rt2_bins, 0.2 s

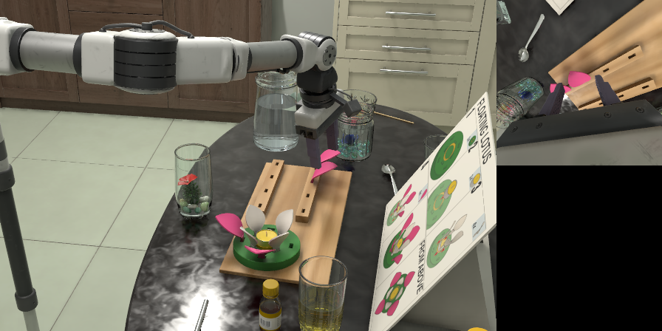R 747 419 98, 8 16 -98, -13 -98 -17, 59. Camera 1177 -743 742, -40 78 -48, 89 46 0

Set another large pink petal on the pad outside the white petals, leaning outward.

0 130 130 120 128 128 128 119
